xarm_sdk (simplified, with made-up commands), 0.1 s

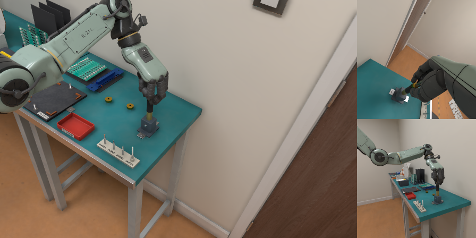R 617 -298 151, 0 0 -100, -39 -92 0, 13, tips 19 39 148, 31 71 150, 8 72 150, -14 48 80. Camera -31 -483 702, 72 10 -69, 25 -96 13
arm.set_servo_cartesian([616.9, -297.9, 150.7, 179.9, -0.3, -23.3])
arm.set_gripper_position(98)
arm.move_thumb(19.1, 39.2, 148.3)
arm.move_index(30.7, 71.4, 150.0)
arm.move_middle(7.9, 71.7, 150.3)
arm.move_ring(-13.8, 48.4, 79.6)

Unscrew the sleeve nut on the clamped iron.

arm.set_servo_cartesian([616.2, -296.9, 150.8, 179.8, -0.1, -18.9])
arm.set_gripper_position(70)
arm.move_thumb(19.7, 44.2, 146.8)
arm.move_index(30.5, 69.2, 149.7)
arm.move_middle(8.0, 68.3, 148.2)
arm.move_ring(-13.4, 48.7, 79.3)
